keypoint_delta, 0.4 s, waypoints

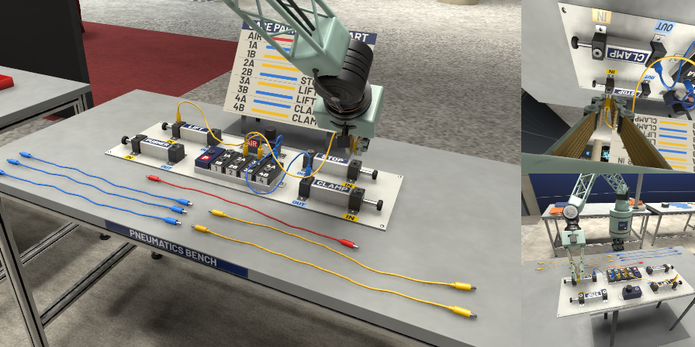R 241 438 922, 28 71 64, -91 -1 41, 12. Camera 567, 1 49 87, 100 -3 0

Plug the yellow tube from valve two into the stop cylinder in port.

R514527531491498507513498498
